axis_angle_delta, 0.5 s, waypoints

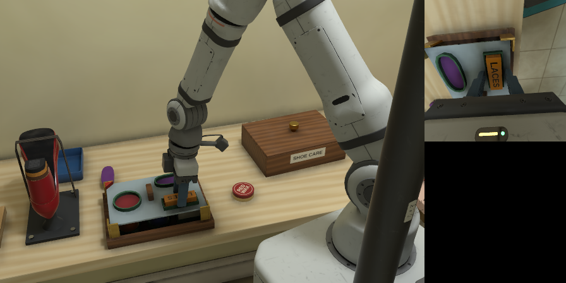R 424 243 85, 3 13 -99, -98 21 0, 40. Base. Camera -360 538 769, 75 -37 -54, -46 -89 -2

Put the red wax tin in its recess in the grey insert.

position: 0.2 -2.5 3.0; rotation: -0.17 0.16 -0.97 4.5; gripper: 7.8
